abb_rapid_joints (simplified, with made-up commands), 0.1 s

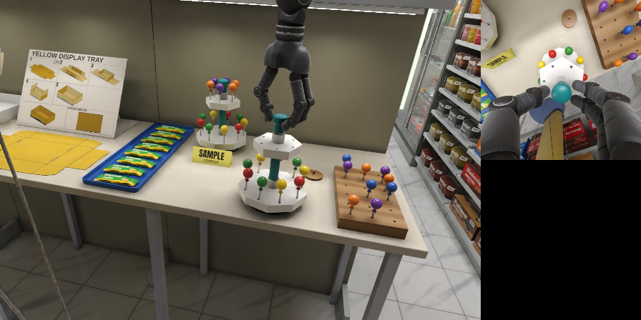R joints 66 110 -88 128 -69 -6 -111, 306 -676 208, 0 0 -100, -79 -61 0, 39, tips 0 -31 176, 15 30 178, -15 30 178. Torso joints 889. Base. Camera -384 -432 464, 87 -19 -46, -19 -98 5
MoveAbsJ [65.9,110.3,-88.1,128.4,-68.5,-6.4,-110.6], v10, fine, tool0;
g_MoveTo 38.5;
Set_thumb [0.0,-31.4,176.1];
Set_index [15.2,29.7,178.1];
Set_middle [-15.2,29.6,178.0];
Set_torso [889.0];
Set_base [0.0,0.0,0.0];

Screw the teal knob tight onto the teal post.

MoveAbsJ [65.4,110.9,-87.6,128.9,-68.0,-6.7,-134.5], v30, fine, tool0;
g_MoveTo 38.7;
Set_thumb [0.0,-30.8,176.0];
Set_index [15.2,29.8,178.0];
Set_middle [-15.2,30.0,178.0];
Set_torso [886.4];
